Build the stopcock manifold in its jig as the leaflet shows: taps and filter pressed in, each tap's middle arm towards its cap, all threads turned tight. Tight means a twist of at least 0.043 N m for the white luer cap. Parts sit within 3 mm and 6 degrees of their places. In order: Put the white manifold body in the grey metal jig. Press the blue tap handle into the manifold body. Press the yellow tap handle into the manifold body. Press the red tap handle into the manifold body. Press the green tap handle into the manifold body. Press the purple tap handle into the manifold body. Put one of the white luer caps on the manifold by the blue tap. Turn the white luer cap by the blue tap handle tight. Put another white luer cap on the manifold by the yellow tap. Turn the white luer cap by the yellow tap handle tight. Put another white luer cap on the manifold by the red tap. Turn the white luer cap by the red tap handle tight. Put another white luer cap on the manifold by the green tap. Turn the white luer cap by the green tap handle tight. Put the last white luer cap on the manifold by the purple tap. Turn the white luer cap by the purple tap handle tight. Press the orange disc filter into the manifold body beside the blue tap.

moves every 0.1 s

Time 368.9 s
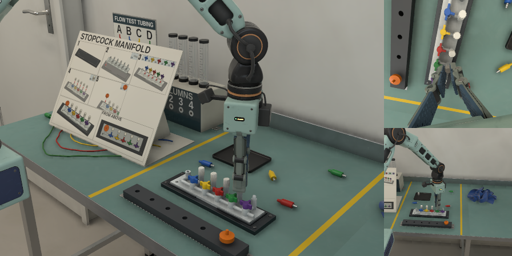C524 R519611444500600500536500593012e455481440

R500504500499553500500
R500504500499553500500
R499504499499553500500
R499504499499552500500
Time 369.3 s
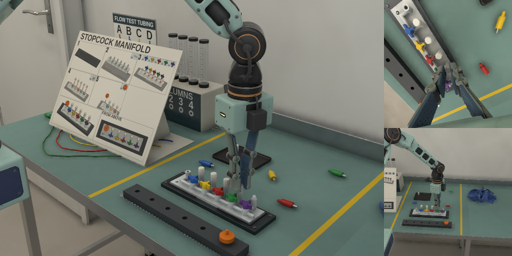C524 R519611444500600500591500542012e453483448

R499504499499552500500
R500504500499553500500
R499504500499553500500
R499504500499553500500
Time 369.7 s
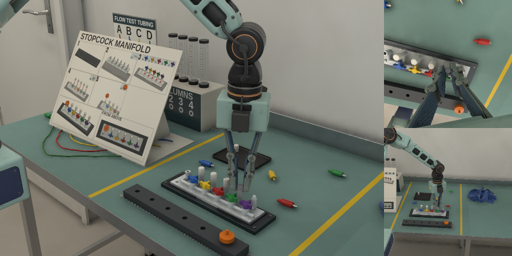C524 R519611444500600500595500468012e452486455

R499504500499553500500
R500503500500548500500
R500503500500538500500
R500503500500523500500
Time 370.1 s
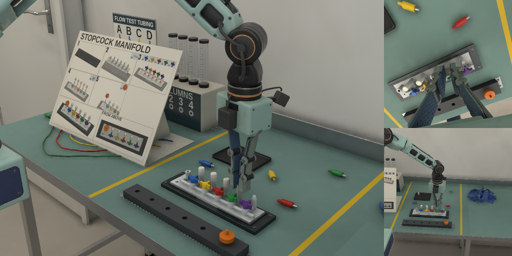C524 R519612444500600500554500416012e450490461

hold
hold
R499502500
R500501500
hold
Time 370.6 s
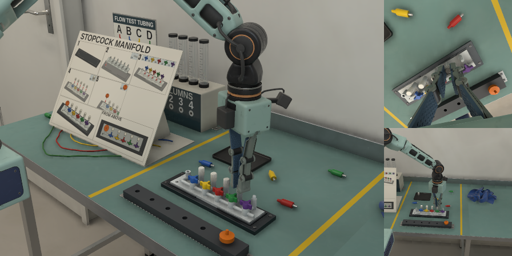C524 R519612444500600500548500412012e450490462

R500501500499501500510
hold
R500501500500501500500
hold
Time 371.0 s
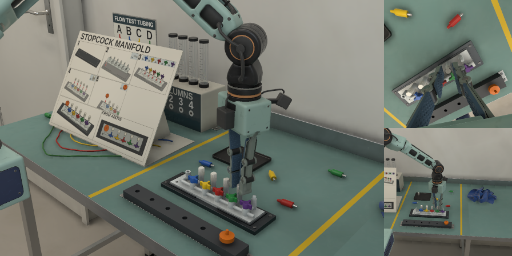C524 R519612444500600500547500412022e450491463

hold
hold
R500489502500498500500
R500480506500492500500
R501485520500474500500
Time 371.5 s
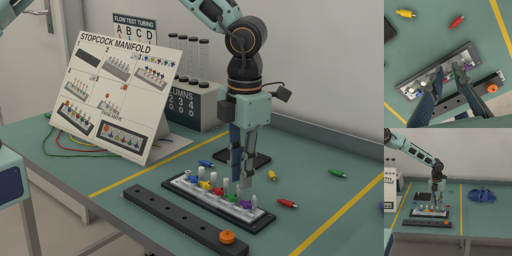C524 R519608445500600500552500414022e448488462

R503496534500456501500
R503502542500447501500
R503503543500444500500
R503503543501444500500
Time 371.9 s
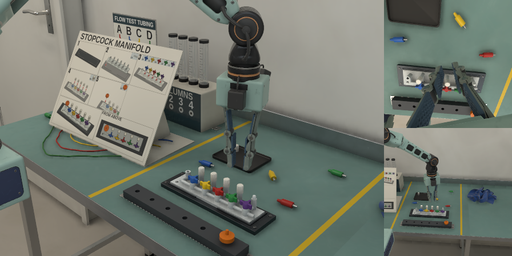C524 R520607462500600499596500472022e448488462

R503503543501445500500
R503503543501444500500
R503503544501443500503
R503503543500444500500
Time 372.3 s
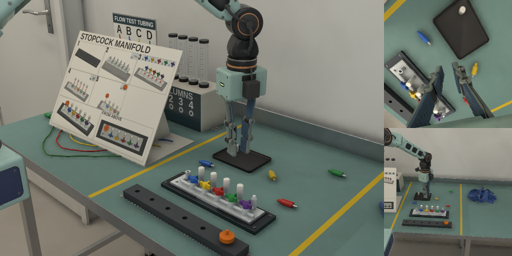C524 R522608481500600500585500553022e450491463

R503503543500445500500
R503503544501445500500
R503503543501444501500
R503505540501445501500
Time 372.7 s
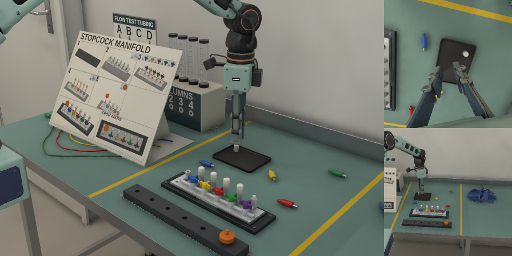C524 R523609499500600500518501598025e454497465

R502508535501450500500
R501512522501460500500
R501515510501472500500
R501511503501486500500
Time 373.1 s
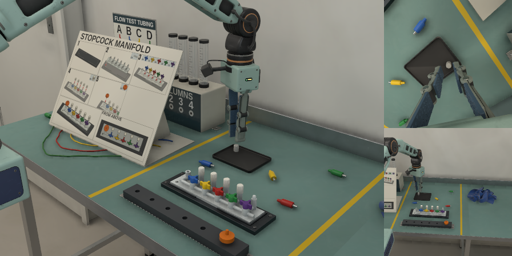C524 R524614509500600500459500591025e458505466

hold
hold
R500500499500500500500
R500500499
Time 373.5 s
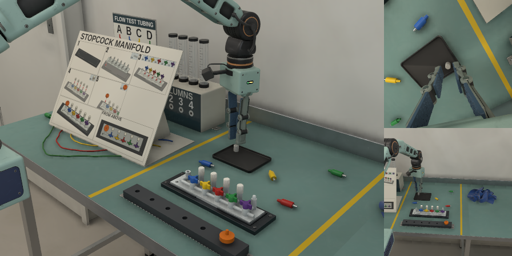C524 R524615510500600500455500590025e459506466

hold
R500501500
R500506500
R500511500
R500513500
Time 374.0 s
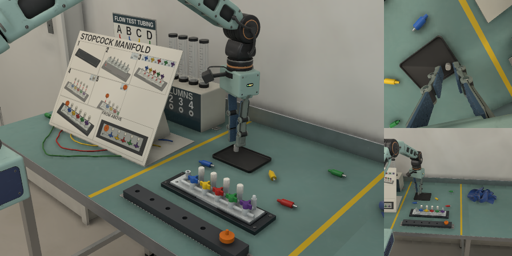C524 R524617510500600500456500590025e459507466

R500511500
R500506500
R500502500
hold
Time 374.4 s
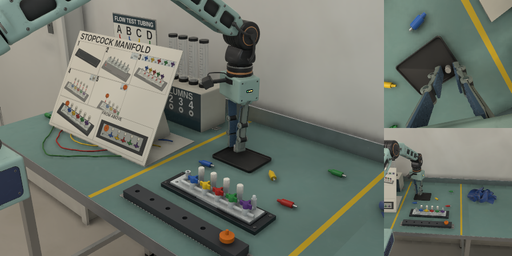C524 R524620510500600500456500590025e460508467

R500500500500500500475
hold
hold
hold
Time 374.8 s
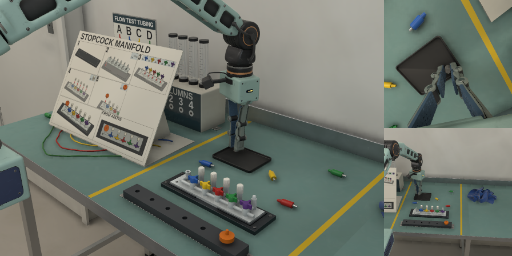C524 R524620510500600500456500590013e460508467

hold
hold
hold
hold
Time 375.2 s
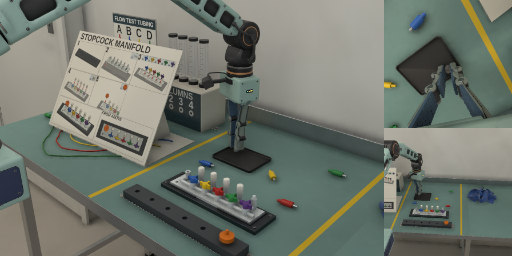C524 R524620510500600500456500590012e460508467

R500489500
R500478500500499500500
R500469497500496500500
R500469491500490500500
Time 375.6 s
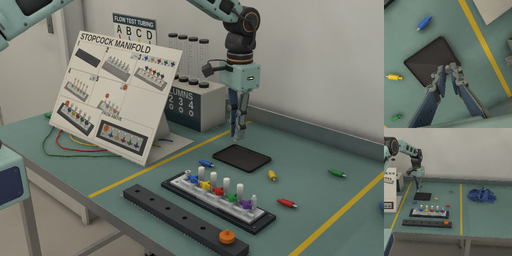C524 R524611509500600500452500588012e458504465

R501476477500473500500
R501487462500455501500
R501495455500446501500
R502498453500444501500
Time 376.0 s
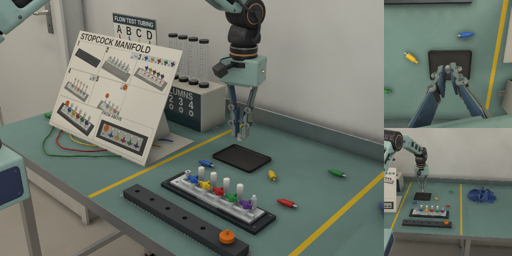C524 R524605493500600500408500540012e459493454

R501499454500444501500
R501499454500444501500
R501499454500444500500
R501499454500444500500
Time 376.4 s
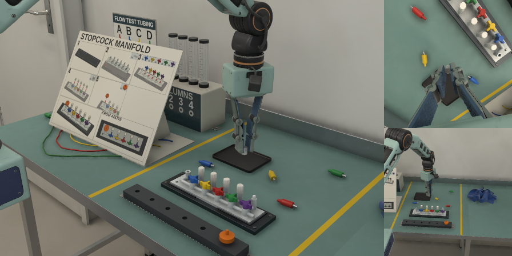C524 R525605473500600500409500459012e462487437

R501499454500444501500
R502499453500443501500
R502499453500443501500
R501499455500445501500
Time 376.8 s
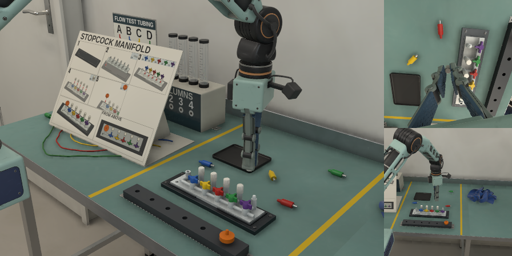C524 R525604453500600500469500405012e463485419

R501500456500447501500
R501501460501450500500
R500507474501460500500e503508465
R500511487500472500500e508514471
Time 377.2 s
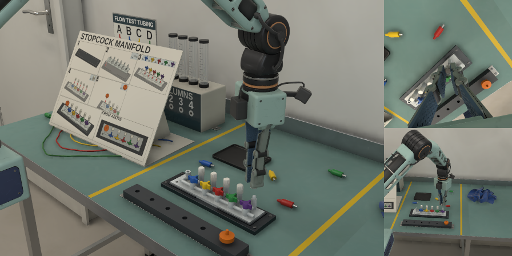C524 R526606438500600500534500406012e463486403

R501509496499486500500
R501503499500495500500
hold
R500500500
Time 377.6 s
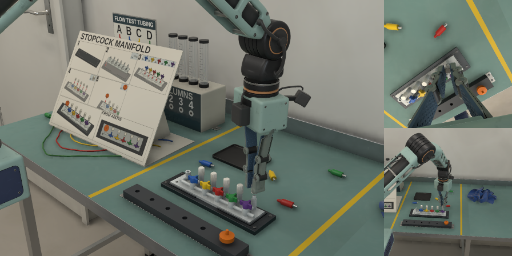C524 R526608438500600500542500409012e464488399

hold
hold
R499504500
R499508499e503506495
R499509499e504508492
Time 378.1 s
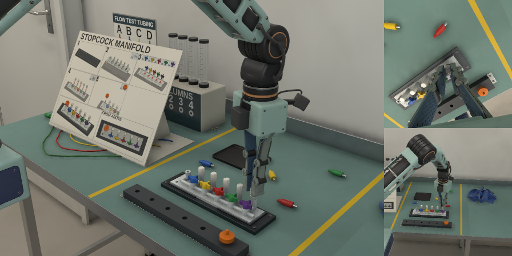C524 R526610437501600500542500409013e465489398

R500508499e504507493
Re504506496
R499506500
hold
hold
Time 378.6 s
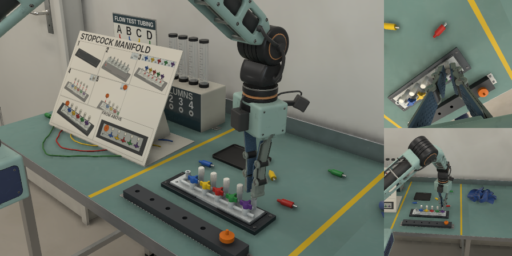C524 R526610437500600500542500409012e466491397

R499505500500516500500
R499505500500533500500
R499505500500545500500
R499505499500552501500
